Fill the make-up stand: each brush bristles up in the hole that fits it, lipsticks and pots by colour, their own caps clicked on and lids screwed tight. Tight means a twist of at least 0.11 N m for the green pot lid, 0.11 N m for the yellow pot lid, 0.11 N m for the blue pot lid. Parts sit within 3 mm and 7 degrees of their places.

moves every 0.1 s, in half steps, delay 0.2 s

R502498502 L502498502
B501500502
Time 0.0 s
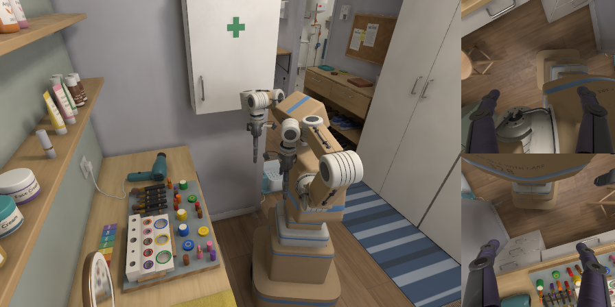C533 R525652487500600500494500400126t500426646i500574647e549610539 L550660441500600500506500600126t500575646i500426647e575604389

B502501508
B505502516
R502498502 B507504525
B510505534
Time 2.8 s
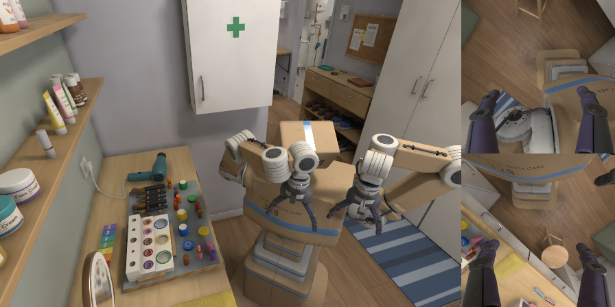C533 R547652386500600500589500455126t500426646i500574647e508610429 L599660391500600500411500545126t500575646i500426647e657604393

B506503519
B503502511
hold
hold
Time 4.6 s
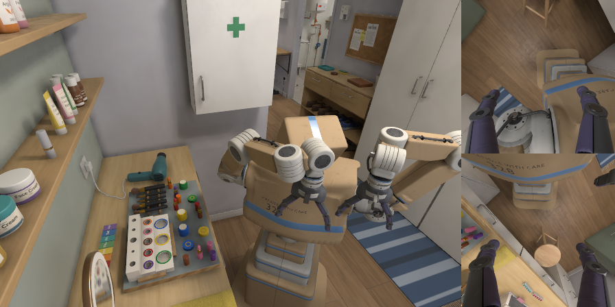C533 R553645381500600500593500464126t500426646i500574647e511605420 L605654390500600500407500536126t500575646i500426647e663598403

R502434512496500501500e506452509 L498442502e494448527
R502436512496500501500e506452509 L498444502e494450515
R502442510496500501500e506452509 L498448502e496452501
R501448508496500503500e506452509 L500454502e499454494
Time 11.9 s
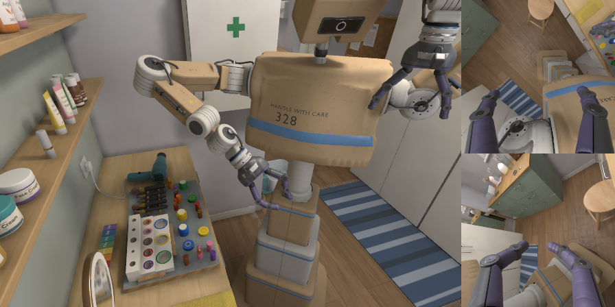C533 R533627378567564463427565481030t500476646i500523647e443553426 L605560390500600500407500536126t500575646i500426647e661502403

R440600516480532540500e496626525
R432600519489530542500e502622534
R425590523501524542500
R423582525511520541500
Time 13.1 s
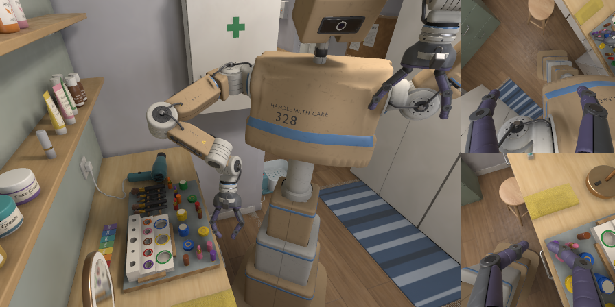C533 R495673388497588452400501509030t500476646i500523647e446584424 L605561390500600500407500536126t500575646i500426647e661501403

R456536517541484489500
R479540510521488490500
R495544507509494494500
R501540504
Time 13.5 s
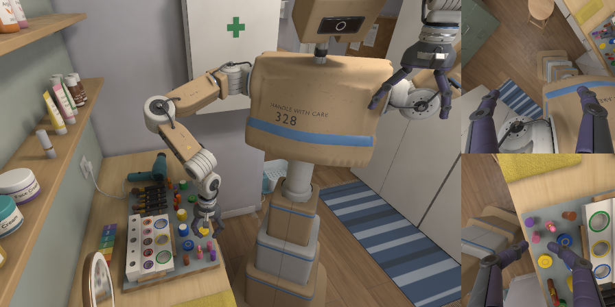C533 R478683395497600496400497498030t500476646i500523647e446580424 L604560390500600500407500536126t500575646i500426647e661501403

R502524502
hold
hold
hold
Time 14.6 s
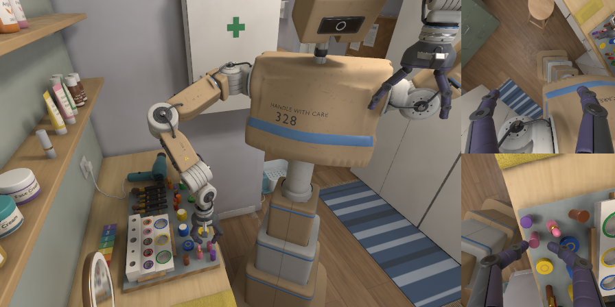C533 R477691396500600500400500495030t500476646i500523647e447585423 L604560390500600500407500536126t500575646i500426647e661502403

R507502505
R511508508
R511520506
R505530503
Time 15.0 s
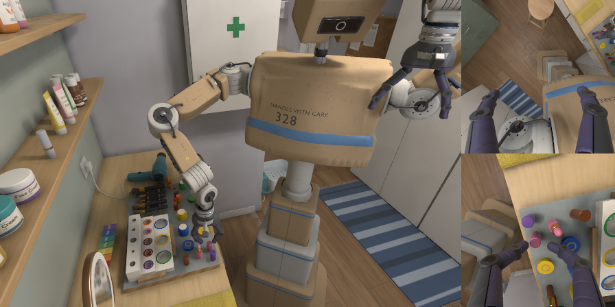C533 R478691397500600500400500495030t500476646i500523647e447585423 L604560390500600500407500536126t500575646i500426647e661502403

R500522502
R500506502
hold
Rt500505500i500495500
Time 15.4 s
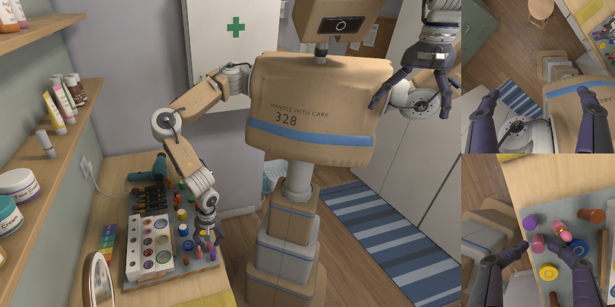C533 R479696397500600501400500495030t500476646i500523647e449589423 L604560390500600500407500536126t500575646i500426647e661502403

hold
Rt500505500i500495500
Rt500505500i500495500
Rt500505500i500495500
Rt500503499i500495499
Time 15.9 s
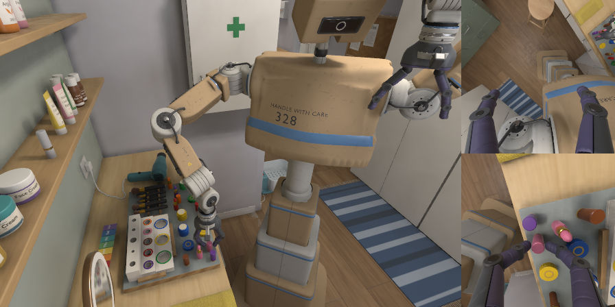C533 R479696397500600500400500495021t500481646i500519647e449589423 L604560390500600500407500536126t500575646i500426647e661502403

Rt500506497i500489496
Rt500510495i500483492
Ri500484493
Rt500511496i500484494
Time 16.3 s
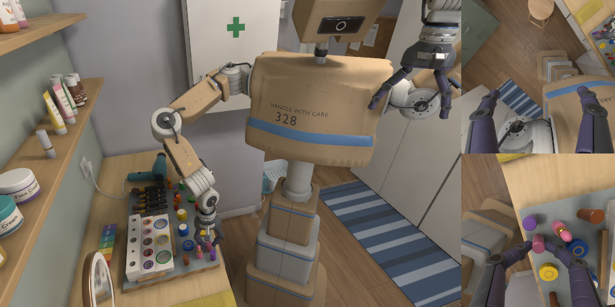C533 R479696397500600500400500495017t500483646i500517647e449589423 L604560390500600500407500536126t500575646i500426647e661502403

hold
Ri500485494
hold
R500494502
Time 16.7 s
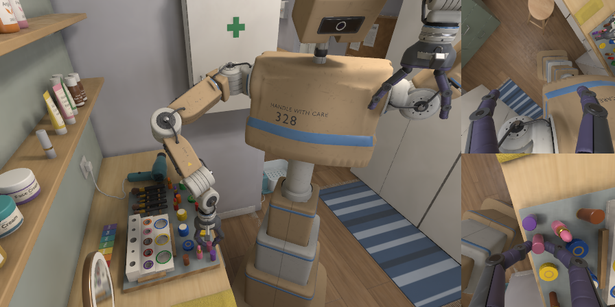C533 R479696397500600500400500495015t500484645i500516646e449589423 L604560390500600500407500536126t500575646i500426647e661502403

R500478502498506500500
R500460500498512500500
R495438497500524500500
R491422493502534500500
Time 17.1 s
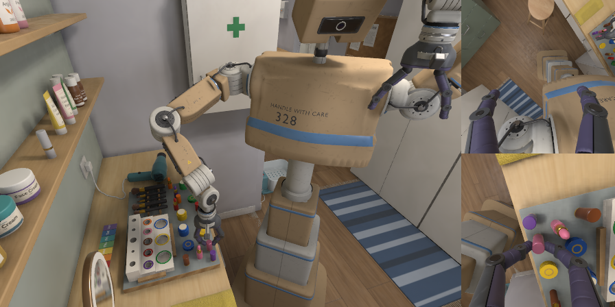C533 R479694397500600499400500498015t500484645i500516646e449588423 L604560390500600500407500536126t500575646i500426647e661502403

R484420486500540500500
R476432480500538500500
R470454477500532500500
R469478475502524500500
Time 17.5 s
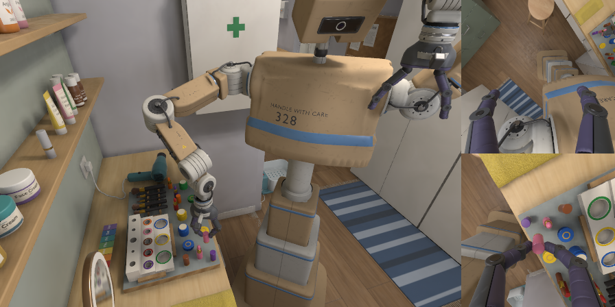C533 R476679395500600499402500521015t500484645i500516646e445580425 L604560390500600500407500536126t500575646i500426647e661502403

R477500482502516500500
R488514490
R496514499500502502500
R500504500498500502500
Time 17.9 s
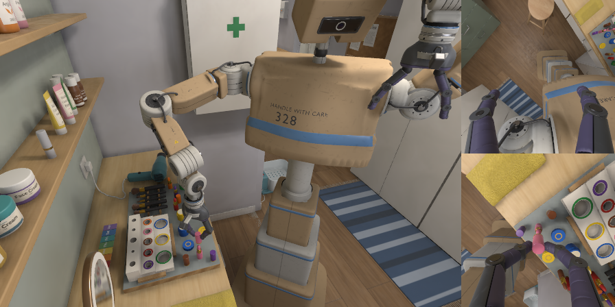C533 R471676390500600500407500536015t500484645i500516646e443576425 L604560390500600500407500536126t500575646i500426647e661502403

hold
hold
R502512502
R502526502
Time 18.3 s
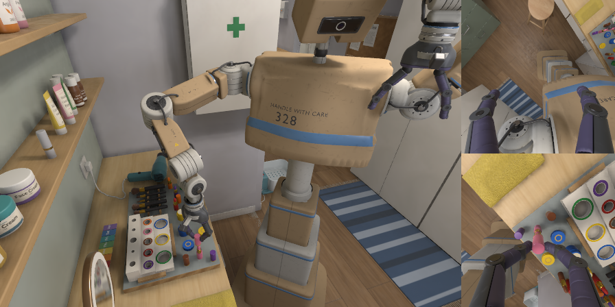C533 R471677390500600500407500536015t500484645i500516646e444578425 L604560390500600500407500536126t500575646i500426647e661502403

R500534502
R500534502t500508497i500488495
R500532502t500503499i500496499
R500526502t500499500i500501500
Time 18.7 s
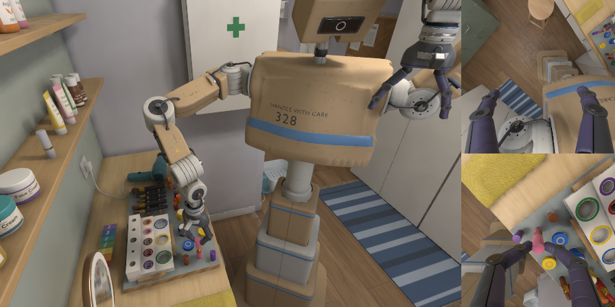C533 R471683389500600500407500536015t500484645i500516646e445580424 L604560390500600500407500536126t500575646i500426647e661502403

R501514504t500497500i500503500
Rt500496500i500504500
hold
R502496502t500498500
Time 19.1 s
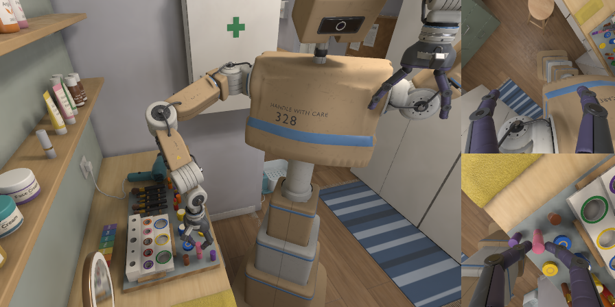C533 R471688390499600500407500536020t500482646i500518646e447584424 L604560390500600500407500536126t500575646i500426647e661502403

R502486500t500498500
R500476500t500504500i500495500
R500468500
R500470502i500495500
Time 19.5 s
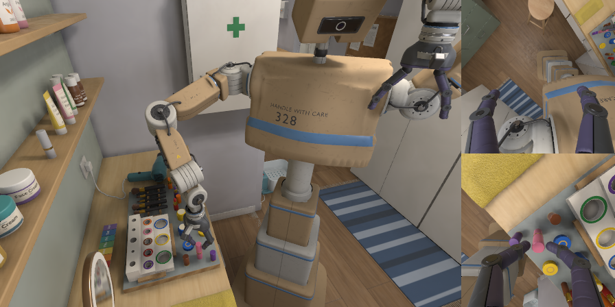C533 R471687389500600500407500536026t500479646i500521647e446584424 L604560390500600500407500536126t500575646i500426647e661502403

R502480502t500504500i500495500
Rt500504500i500495500
R500496502t500504500i500495500
Rt500504500i500495500
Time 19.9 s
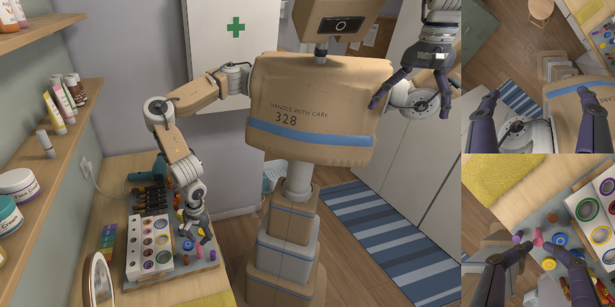C533 R471682389500600500407500536013t500485646i500515647e445581425 L604560390500600500407500536126t500575646i500426647e661502403

Rt500504500i500495500
Rt500504500i500495500
R502498502t500504501i500495500
R502504502t500504501i500496500
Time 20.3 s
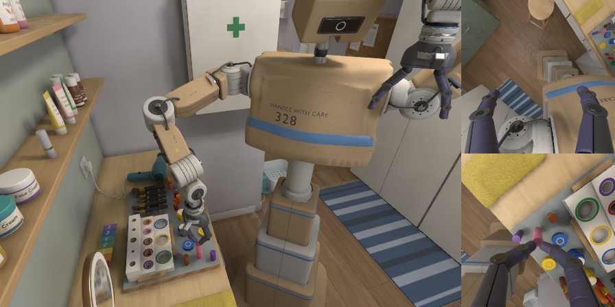C533 R471682389500600500407500536003t500490646i500509647e445581425 L604560390500600500407500536126t500575646i500426647e661502403

R502508502t500501500i500498499
R501514504t500505498i500492497
R499520504t500507497i500489496
R499526506
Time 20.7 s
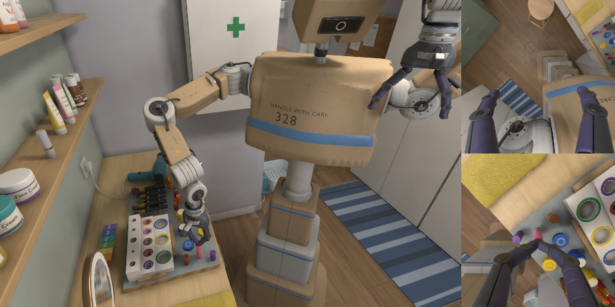C533 R471683389500600500407500536000t500492647i500506647e445581424 L605560390500600500407500536126t500575646i500426647e661501403

R497526509t500508497i500491497
R497526509502500500500t500509496i500490496
R495524509
R497510507t500503498i500498499
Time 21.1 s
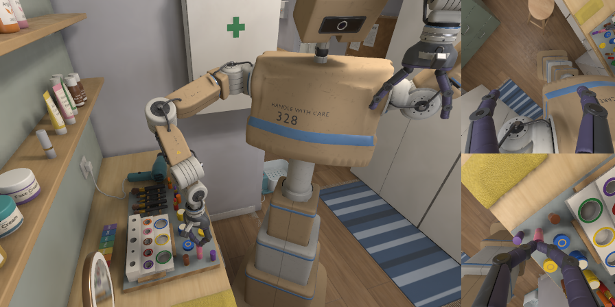C533 R471684389500600499407500536000t500492646i500503645e446582424 L605561390500600500407500536126t500575646i500426647e661501403

R497496505t500492500i500511502
R499490504t500485500i500519502
R501486504i500519502
R503488504i500516501
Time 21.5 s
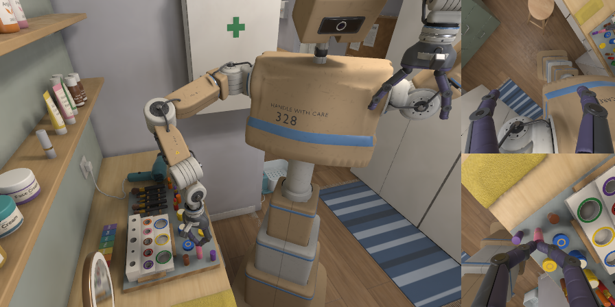C533 R471684389500600500407500536003t500488646i500507645e445582424 L604561389500600500407500536126t500575646i500426647e661501403

R502492502i500506500
Ri500501500
hold
hold
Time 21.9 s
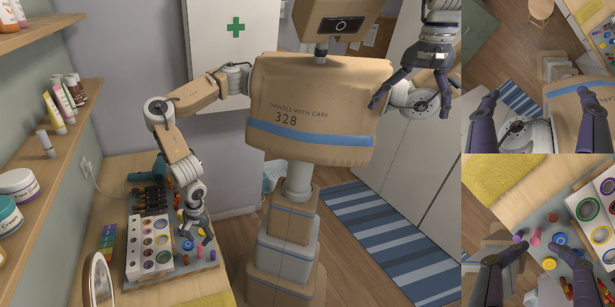C533 R471682389500600500407500536031t500477646i500524647e445581425 L605560390500600500407500536126t500575646i500426647e661502403

hold
R500510502
R500522502
R500526502
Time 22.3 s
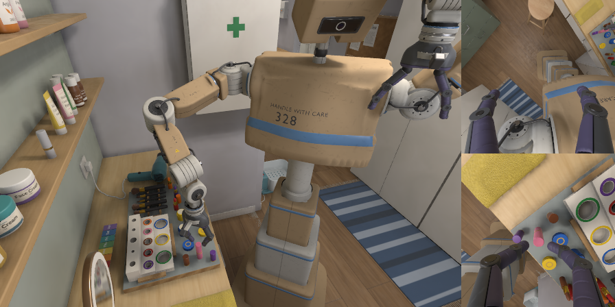C533 R471682389500600500407500536030t500477646i500523647e445581425 L604560390500600500407500536126t500575646i500426647e661502403

R501524504
R501514504
R500504502
hold
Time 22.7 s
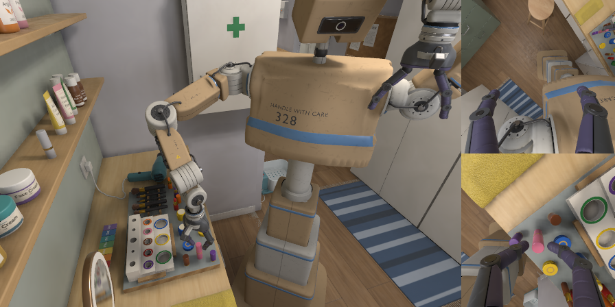C533 R471688389500600500407500536030t500477646i500523647e446584424 L604560390500600500407500536126t500575646i500426647e661502403

Rt500505500i500495500
hold
Rt500505500i500495500
Rt500505500i500495500
Rt500504500i500495500
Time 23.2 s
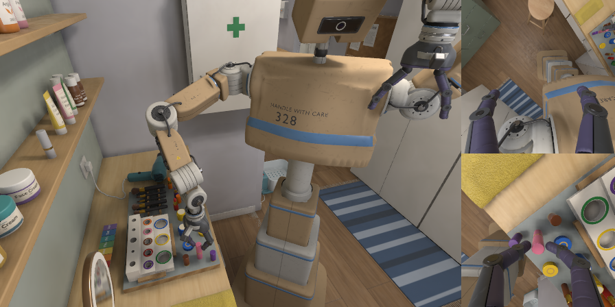C533 R471688389500600500407500536022t500481646i500519647e447585424 L604560390500600500407500536126t500575646i500426647e661502403

Rt500503499i500495498
Rt500506497i500489495
Rt500510496i500484493
Rt500510496
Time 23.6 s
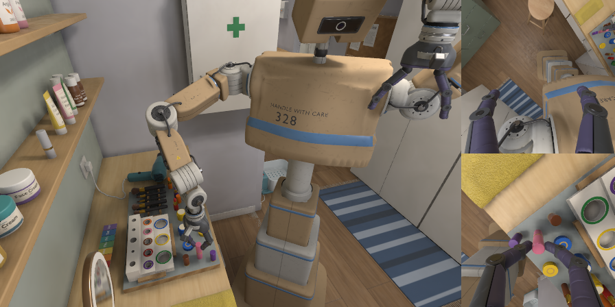C533 R471688389500600500407500536017t500483646i500517647e447584424 L604560390500600500407500536126t500575646i500426647e661502403

Rt500511496
hold
hold
R497476505500502500500
R487454508500504500500
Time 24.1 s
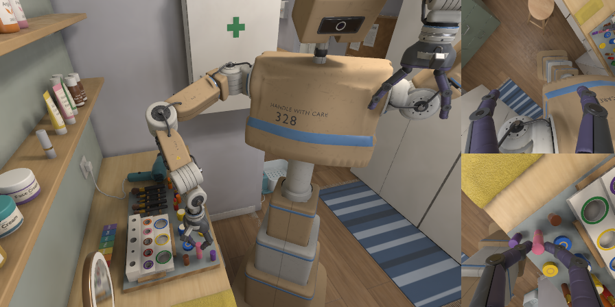C533 R471688389500600500407500536015t500484646i500516646e447585424 L604560390500600500407500536126t500575646i500426647e661502403

R461444519500510500500
R436450529500516500500e457460546
R415466538500520500500e455468558
R404480544500524500500e459478561
